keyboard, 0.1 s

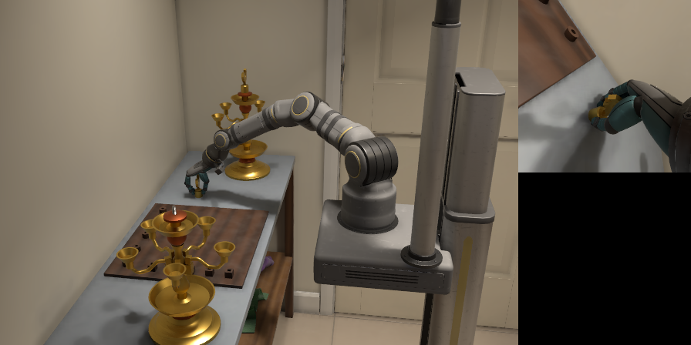R -214 836 1700, 2 99 13, -98 0 18, 18, tips 13 24 104, 20 53 105, 5 55 105. Base. Camera 857, -1 42 91, 100 2 0

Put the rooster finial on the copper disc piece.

> r11 s1 x15
